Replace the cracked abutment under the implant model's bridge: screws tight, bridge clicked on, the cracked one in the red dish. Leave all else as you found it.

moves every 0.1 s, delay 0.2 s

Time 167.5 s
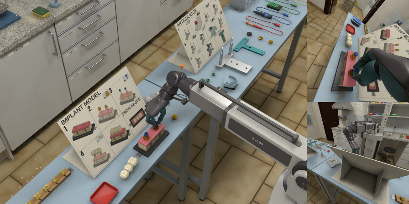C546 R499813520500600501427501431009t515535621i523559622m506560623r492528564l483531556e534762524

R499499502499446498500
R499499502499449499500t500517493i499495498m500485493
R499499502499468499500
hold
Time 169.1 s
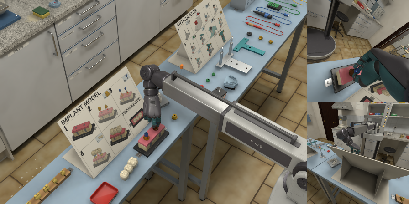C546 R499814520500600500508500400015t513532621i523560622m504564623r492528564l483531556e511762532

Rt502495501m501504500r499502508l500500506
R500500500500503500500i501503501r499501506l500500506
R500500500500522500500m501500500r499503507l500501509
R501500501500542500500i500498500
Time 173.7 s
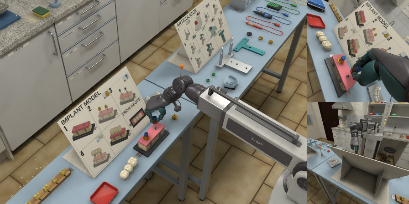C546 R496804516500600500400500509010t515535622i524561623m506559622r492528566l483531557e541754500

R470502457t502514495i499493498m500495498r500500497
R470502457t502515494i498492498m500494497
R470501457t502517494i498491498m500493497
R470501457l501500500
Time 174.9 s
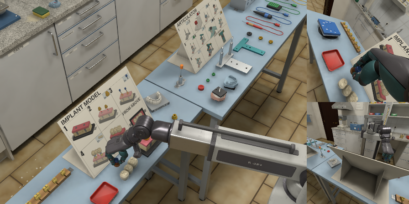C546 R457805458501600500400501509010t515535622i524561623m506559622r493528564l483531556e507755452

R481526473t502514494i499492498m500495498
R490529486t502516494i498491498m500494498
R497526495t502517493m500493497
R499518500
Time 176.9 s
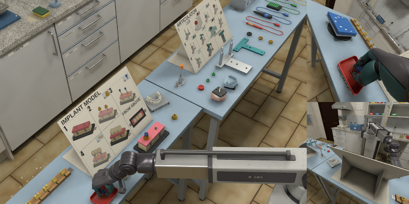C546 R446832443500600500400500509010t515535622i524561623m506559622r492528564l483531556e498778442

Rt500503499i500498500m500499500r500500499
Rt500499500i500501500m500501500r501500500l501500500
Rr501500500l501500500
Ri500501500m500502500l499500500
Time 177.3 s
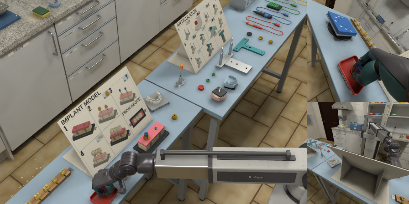C546 R446832443500600500400500509011t515534622i524561623m506559622r492528564l483531556e498778442

Rt500499500i500501500r499500500l499500500
Rt500497499i500503500m500504500
Rt500493500i499507500m500509501r499500504l501500505
Rm500510501r499501506l500500505
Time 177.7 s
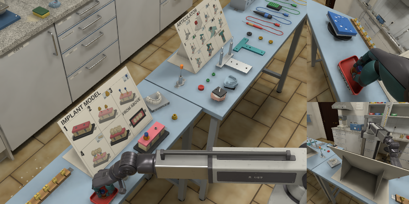C546 R446832443500600500400500509015t515532622i524563623m506560622r493528564l482531556e498778442

Ri500503500m500505501l500501507
Rt500499500r499502508l500499506
Rl500501507
Rr500502506l500501504
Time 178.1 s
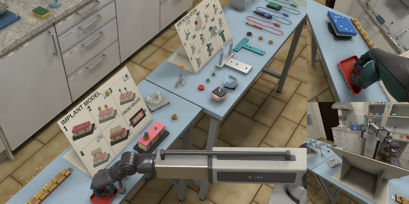C546 R446832443500600500400500509028t515526622i524569623m506569623r492529570l482531562e498778442

R500495501r500501503l500502504
R501488501
R501477501l500501503
R500467502
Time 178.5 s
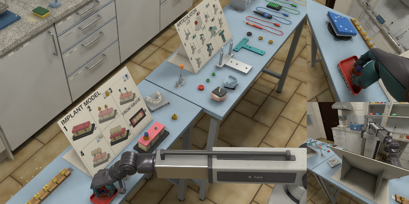C546 R446830443500600500400500509028t515526622i524569623m506569623r491531577l482532569e498776441

R502458504l500500501
R506453509t500499500i500501500m501501500
R516465523t500497500i500503500m501503500
R525480536m500503500
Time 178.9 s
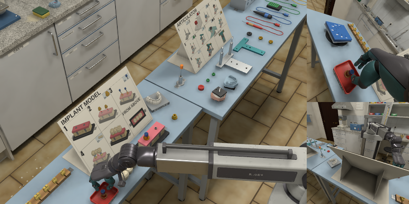C546 R447815444500600500400500509028t515526622i524569623m506569623r491531578l482532570e500761443

R530492543
R531498545
R531501546
R531501546
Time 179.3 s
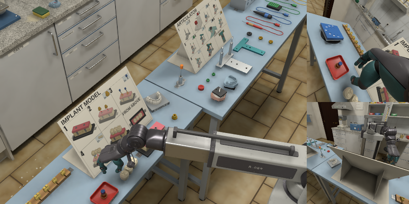C546 R458807459500600500400500509034t515523622i524572623m506572623r491531578l482532570e511757457

R532500545
R532500545
R531500546
R531500546
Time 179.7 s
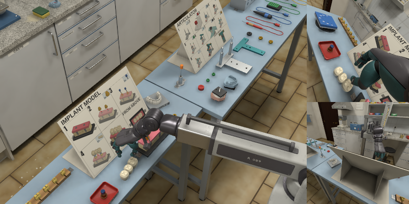C546 R472807479500600500400500509034t515523622i524572623m506572623r491531578l482532570e524757473

R532500546
R531500545
R531500545
R532500545
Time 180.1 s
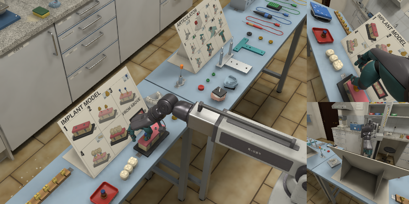C546 R486807498500600500400500509034t515523622i524572623m506572623r491531578l482532570e536757489

R532500545
R531501546
R531501546
R531500545
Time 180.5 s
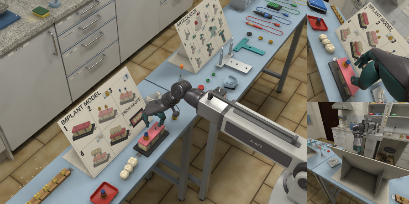C546 R500807518500600500400500509034t515523622i524572623m506572623r491531578l482532570e547757505

R532500545
R531502544
R528511541
R524520536
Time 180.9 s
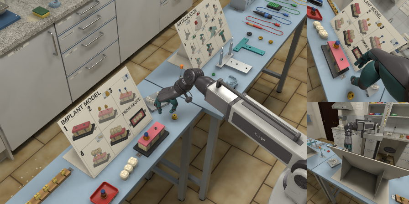C546 R513807538500600500400500509034t515523622i524572623m506572623r491531578l482532570e558757522

R515529522
R505532508
R500525502
R500515500
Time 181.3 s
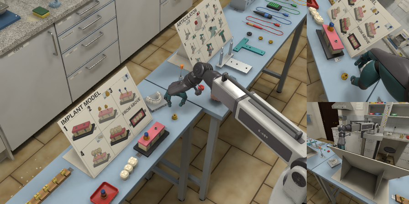C546 R522817550500600499400500509034t515523622i524572623m506572623r491531578l482532570e564767531

R500507500
hold
hold
hold
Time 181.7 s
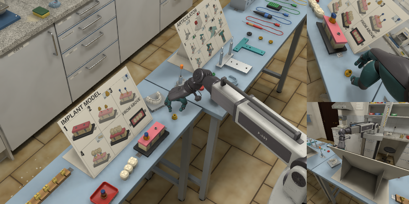C546 R522823550500600500400500509034t515523622i524572623m506572623r491531578l482532570e564770531

hold
hold
hold
R499500500
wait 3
R499505499
R498511498
R497517498
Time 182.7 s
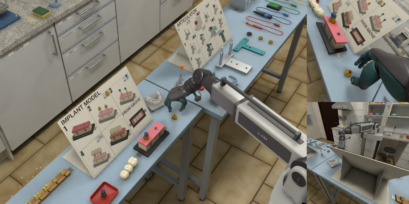C546 R522823550500600500400500510034t515523622i524572623m506572623r491531578l482532570e563771531

R498521499
R499518500
R499511500
R500505500
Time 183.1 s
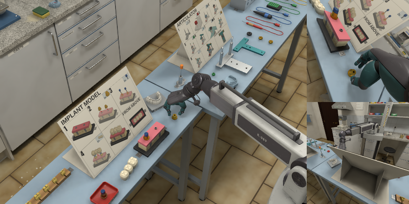C546 R521831549501600500400501509034t515523622i524572623m506572623r491531578l482532570e563777530

hold
R500500501
Rt500502500i500496500m500498500
Rt500506500i500493500m500494500
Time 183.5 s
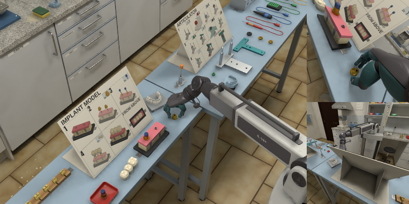C546 R522833549500600500400500509034t515523622i524572623m506572623r491531578l482532570e563778530

Ri500492500
Rt500505500i500492499m500494500
Rt500504500i500493499m500494500
Rt500504500m500494500
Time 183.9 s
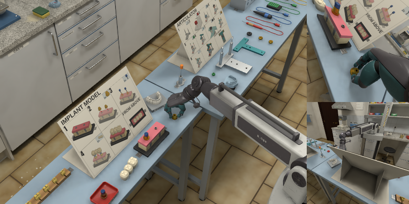C546 R522833549500600500400500509021t515529622i524563623m506566623r491531578l482532570e563778530

Rt500504500i500497499m500494500
Rt501502499i499499500m500499499
Rt501507497i499497499m500498498r500499497l501500498
Rt501509497i499495499m500497498r500499496l502499496
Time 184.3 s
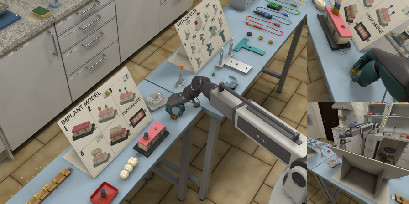C546 R521833549500600500400500509014t515531622i524560622m506560623r491531578l482532570e563778530

Rr500499496
Rt501509497i499493498m500496498r500499496l502499496
Rt502510497m500495498r500499496l501499496
Rt502511497i498492498m500494498r500499496l501499496
